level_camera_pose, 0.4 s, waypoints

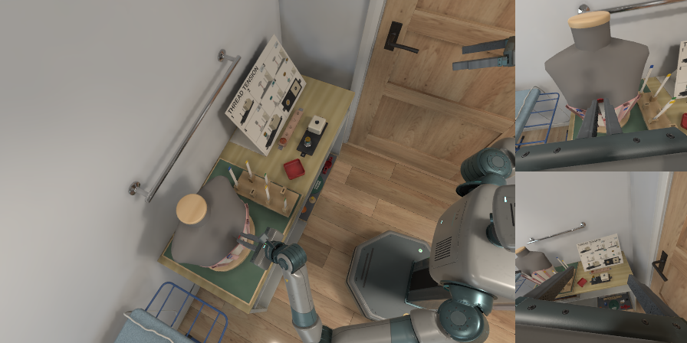R 561 940 761, -81 50 32, 54 38 76, 128. L -205 1184 230, -70 62 36, 46 0 89, 14. Base. Camera 1571, -12 92 38, 99 13 0
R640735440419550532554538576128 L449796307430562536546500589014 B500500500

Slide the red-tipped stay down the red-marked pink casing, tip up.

L446821309430562536546500589000
